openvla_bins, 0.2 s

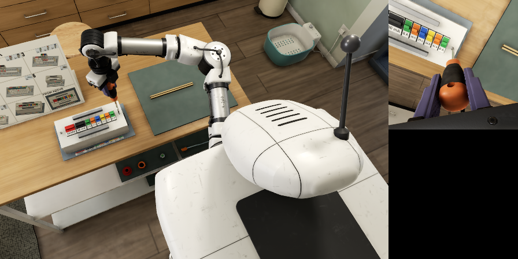R -300 -145 1019, -5 44 90, 47 -78 41, 31. Base. Camera 1118, 8 -44 -89

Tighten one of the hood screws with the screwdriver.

127 130 127 135 89 49 49 128 128 128
